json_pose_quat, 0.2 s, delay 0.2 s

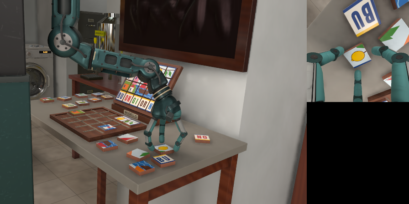R 326 -160 825, 0 0 -100, -54 84 0, 72, tips 0 -44 152, 38 22 152, -39 23 152. Base. Camera -206 -912 1195, 52 82 -24, 85 -52 6
{"arm": {"position": [0.326, -0.160, 0.825], "rotation": [0.000, 0.281, -0.960, 0.002], "gripper": 0.072, "thumb": [0.000, -0.044, 0.152], "index": [0.038, 0.022, 0.152], "middle": [-0.039, 0.023, 0.152]}, "base": [0.000, 0.000, 0.000]}

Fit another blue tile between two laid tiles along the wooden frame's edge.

{"arm": {"position": [0.326, -0.160, 0.818], "gripper": 0.043, "thumb": [0.000, -0.032, 0.152], "index": [0.026, 0.015, 0.151], "middle": [-0.026, 0.016, 0.151]}}
